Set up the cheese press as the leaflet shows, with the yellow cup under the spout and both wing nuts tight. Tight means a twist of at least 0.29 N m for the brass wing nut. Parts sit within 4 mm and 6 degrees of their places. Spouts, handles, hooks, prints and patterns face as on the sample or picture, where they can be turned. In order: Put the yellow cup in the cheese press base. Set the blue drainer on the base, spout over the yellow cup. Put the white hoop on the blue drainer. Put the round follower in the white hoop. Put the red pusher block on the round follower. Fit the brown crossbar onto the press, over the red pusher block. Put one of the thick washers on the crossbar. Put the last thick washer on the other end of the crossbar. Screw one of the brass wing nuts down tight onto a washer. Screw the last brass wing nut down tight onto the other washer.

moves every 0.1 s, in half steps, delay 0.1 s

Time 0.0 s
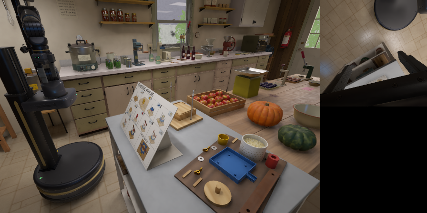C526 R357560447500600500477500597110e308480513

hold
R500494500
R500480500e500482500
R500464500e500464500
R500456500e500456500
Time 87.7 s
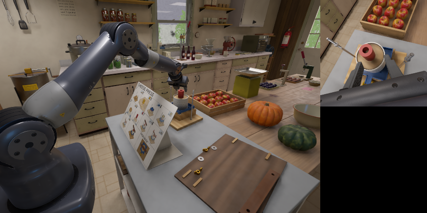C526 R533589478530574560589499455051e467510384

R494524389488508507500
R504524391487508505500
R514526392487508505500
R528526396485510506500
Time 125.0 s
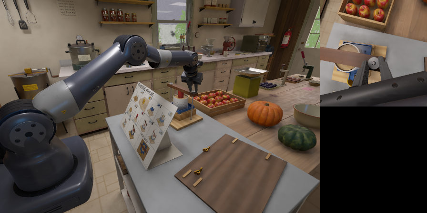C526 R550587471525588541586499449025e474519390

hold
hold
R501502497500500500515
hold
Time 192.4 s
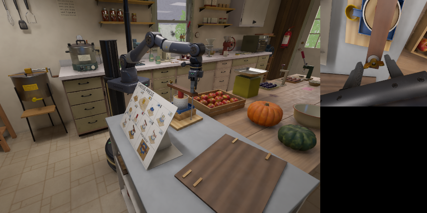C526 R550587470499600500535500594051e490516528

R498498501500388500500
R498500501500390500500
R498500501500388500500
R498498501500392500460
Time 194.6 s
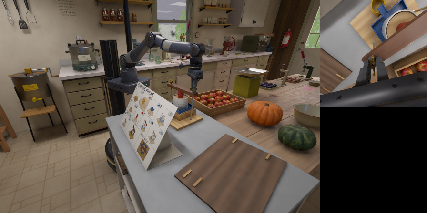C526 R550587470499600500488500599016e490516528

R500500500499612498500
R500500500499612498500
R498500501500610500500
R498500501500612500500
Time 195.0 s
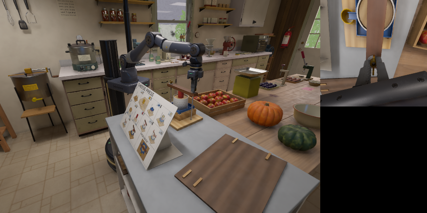C526 R551587470500600500566500575015e490516528

R498500501500612500500
R498500501500612500500
R498500501500610500500
R498500501500612500500
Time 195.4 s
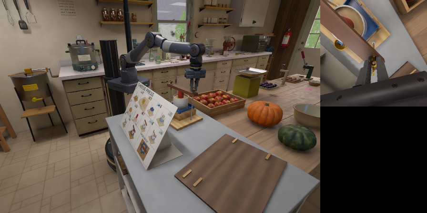C526 R550587470500600500600500502015e490516528

R498500501500612500500
R498500501500612500500
R498500501500610500500
R498500501500612500500
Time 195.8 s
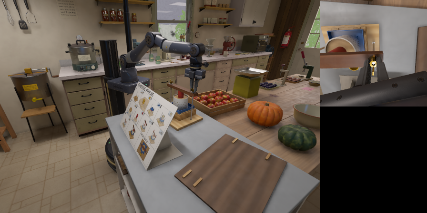C526 R550587470500600500569500427015e490516528

R498500501500612500500
R500500500500612500500
R500500500500612500500
R500500500500606500500
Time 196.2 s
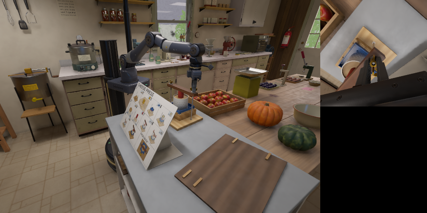C526 R550587470500600500492500400015e490516528

R500500500500580500500
R500500500498544501536
R500500500498508501500
R498500501500474500500
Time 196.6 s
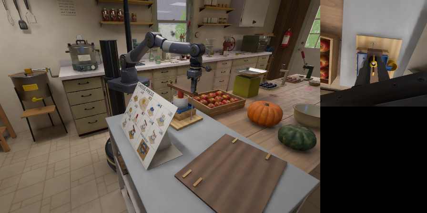C526 R551587470499600500446499416022e490516528

R496496500500434500500
R496496500500402500500
R498498501500390500500
R498498501502386499500
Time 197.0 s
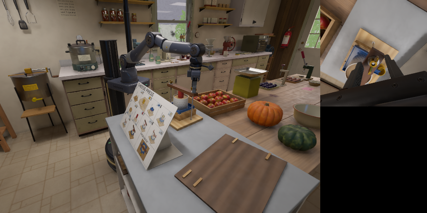C526 R550587470499600500497500400051e490516528

R498498501502384499500
R498498501499386498500
R498500501499386498500
R498498501500386500500
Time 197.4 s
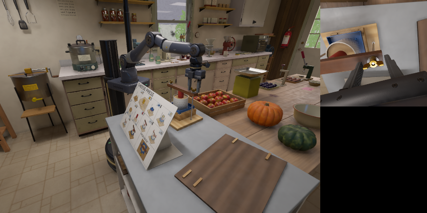C526 R550587470500600500574500433051e490516528

R498498501500386500500
R498498501500386500500
R498498501500388500500
R498498501500384500500
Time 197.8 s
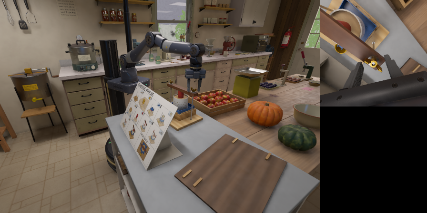C526 R551587470500600500599500511051e490516528

R498498501500384500500
R498498501500386500500
R498500501500386500500
R498500501500386500500
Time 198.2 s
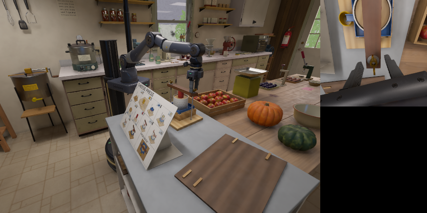C526 R551587470500600500556501583051e490516528

R496498502500384500500
R496498502500384500500
R498498501500386500500
R500498500500388500500
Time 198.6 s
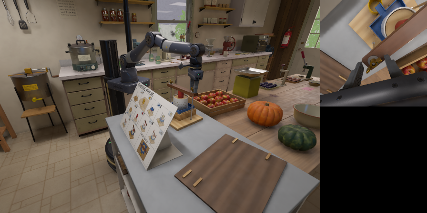C526 R550587470499600500473500596051e490516528

R498498501500386500500
R496498502500386500500
R498498501500386500500
R498498501500386500500
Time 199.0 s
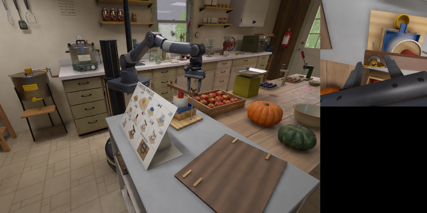C526 R550587470499600500410500543051e490516528

R498500501500386500500
R498498501500390500460
R498498501500404500460
R498498501502428499460
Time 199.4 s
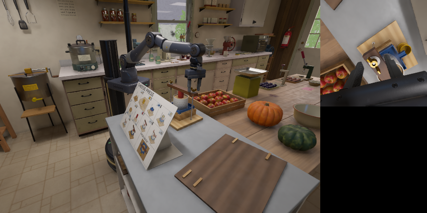C526 R551587470499600499407499463046e490516528

R498498501502458499500
hold
hold
hold
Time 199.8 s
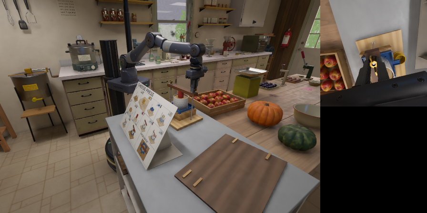C526 R551587470499600500420500440016e490516528

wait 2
R498500501499528498500
R498500501499560498500
R498500501500588500500
R498500501500604500500
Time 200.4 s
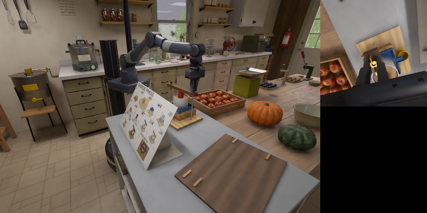C526 R551587470500600500409500459016e490516528

R498500501500612500500
R498500501500614500500
R498500501500614500500
R498500501500614500500
